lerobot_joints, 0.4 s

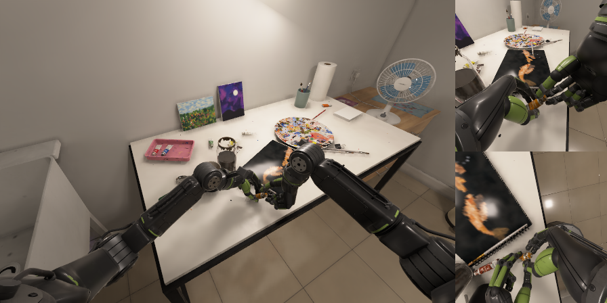R joints 60 18 -63 85 63 -91 154, 513 8 66, 10 74 -66, -6 -66 -75, 22, tips 15 29 125, 24 65 125, 6 65 125, -10 40 66, -21 39 60. L joints 27 23 -32 99 43 -60 39, 516 39 44, -7 -59 -80, -99 13 0, 18, tips 15 -29 125, 23 -62 125, 6 -63 125, -10 -41 59, -22 -40 53. Torso joints 362. Camera 104 25 589, 73 21 -65, 28 -96 0
{"right_j1.pos": 60.0, "right_j2.pos": 17.8, "right_j3.pos": -63.5, "right_j4.pos": 84.7, "right_j5.pos": 63.5, "right_j6.pos": -91.0, "right_j7.pos": 153.8, "right_grip.pos": 23, "right_thumb_x.pos": 15.1, "right_thumb_y.pos": 28.5, "right_thumb_z.pos": 124.6, "right_index_x.pos": 23.9, "right_index_y.pos": 65.2, "right_index_z.pos": 125.0, "right_middle_x.pos": 6.0, "right_middle_y.pos": 65.1, "right_middle_z.pos": 125.1, "right_ring_x.pos": -9.7, "right_ring_y.pos": 40.2, "right_ring_z.pos": 66.1, "right_little_x.pos": -21.3, "right_little_y.pos": 39.4, "right_little_z.pos": 59.9, "left_j1.pos": 26.7, "left_j2.pos": 22.5, "left_j3.pos": -31.8, "left_j4.pos": 98.9, "left_j5.pos": 43.4, "left_j6.pos": -59.6, "left_j7.pos": 39.2, "left_grip.pos": 19, "left_thumb_x.pos": 14.9, "left_thumb_y.pos": -29.1, "left_thumb_z.pos": 124.9, "left_index_x.pos": 23.3, "left_index_y.pos": -61.6, "left_index_z.pos": 125.4, "left_middle_x.pos": 6.0, "left_middle_y.pos": -62.7, "left_middle_z.pos": 124.9, "left_ring_x.pos": -9.6, "left_ring_y.pos": -41.3, "left_ring_z.pos": 58.9, "left_little_x.pos": -21.6, "left_little_y.pos": -40.4, "left_little_z.pos": 53.3, "t1.pos": 361.9}

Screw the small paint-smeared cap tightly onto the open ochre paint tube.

{"right_j1.pos": 57.0, "right_j2.pos": 29.3, "right_j3.pos": -73.9, "right_j4.pos": 103.5, "right_j5.pos": 38.1, "right_j6.pos": -67.7, "right_j7.pos": 131.0, "right_grip.pos": 23, "right_thumb_x.pos": 14.7, "right_thumb_y.pos": 28.3, "right_thumb_z.pos": 124.7, "right_index_x.pos": 23.9, "right_index_y.pos": 65.3, "right_index_z.pos": 125.0, "right_middle_x.pos": 6.0, "right_middle_y.pos": 65.8, "right_middle_z.pos": 125.1, "right_ring_x.pos": -9.7, "right_ring_y.pos": 40.2, "right_ring_z.pos": 66.1, "right_little_x.pos": -21.1, "right_little_y.pos": 39.4, "right_little_z.pos": 60.1, "left_j1.pos": 26.7, "left_j2.pos": 22.5, "left_j3.pos": -31.8, "left_j4.pos": 98.8, "left_j5.pos": 43.4, "left_j6.pos": -59.5, "left_j7.pos": 39.1, "left_grip.pos": 3, "left_thumb_x.pos": 16.5, "left_thumb_y.pos": -36.3, "left_thumb_z.pos": 123.0, "left_index_x.pos": 23.0, "left_index_y.pos": -57.4, "left_index_z.pos": 124.8, "left_middle_x.pos": 6.5, "left_middle_y.pos": -59.4, "left_middle_z.pos": 124.6, "left_ring_x.pos": -9.7, "left_ring_y.pos": -40.7, "left_ring_z.pos": 59.3, "left_little_x.pos": -21.4, "left_little_y.pos": -40.4, "left_little_z.pos": 53.3, "t1.pos": 362.3}
